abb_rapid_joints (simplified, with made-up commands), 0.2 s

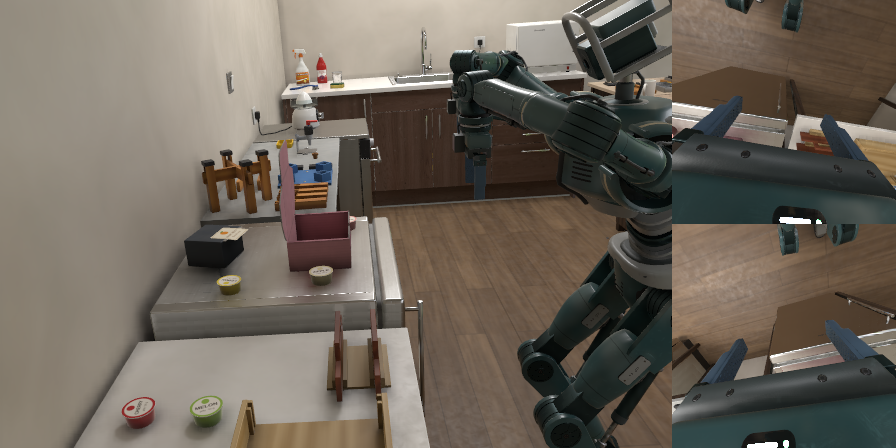R joints 135 54 -107 117 -58 97 -120, 353 -222 298, 0 0 -100, 0 100 0, 110. L joints 123 42 -97 109 -62 97 -112, 386 153 287, 0 0 -100, 0 100 0, 110. Torso joints 346. Base. Camera 593 1369 671, 8 -93 -35, -100 -5 -7
T_ROB_R: MoveAbsJ [135.3,54.4,-106.8,116.5,-57.9,97.4,-119.7], v10, fine, tool0;
T_ROB_R: g_MoveTo 110.0;
T_ROB_L: MoveAbsJ [122.6,41.9,-96.6,109.1,-62.1,96.6,-112.5], v10, fine, tool0;
T_ROB_L: g_MoveTo 110.0;
Set_torso [345.9];
Set_base [0.0,0.0,0.0];

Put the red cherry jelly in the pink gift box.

T_ROB_R: MoveAbsJ [135.3,54.3,-106.7,116.5,-57.9,97.4,-119.6], v20, fine, tool0;
T_ROB_L: MoveAbsJ [122.6,41.9,-96.6,109.1,-62.0,96.6,-112.5], v60, fine, tool0;
Set_base [6.0,10.0,-1.3];
